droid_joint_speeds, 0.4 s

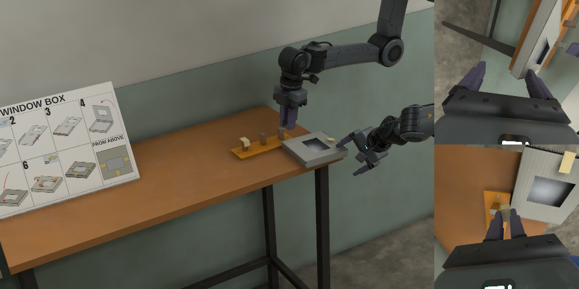R joints 2 3 2 102 -10 -99 -6, 458 -284 876, 8 -9 -99, -23 97 -10, 19. L joints 37 23 -89 84 -19 -11 -52, 364 -106 798, 13 -74 -66, 11 -66 75, 86. Torso joints 523. Base. Camera 1454 1162 1709, -41 -79 -45, -86 50 -9

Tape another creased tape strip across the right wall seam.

[-0.10, -0.18, 0.22, 0.04, -0.62, -0.01, -1.12, 0.83, 0.00, 0.00, 0.00, 0.00, 0.00, 0.00, 0.00, 0.09, 0.000, 0.000, 0.000, 0.000]
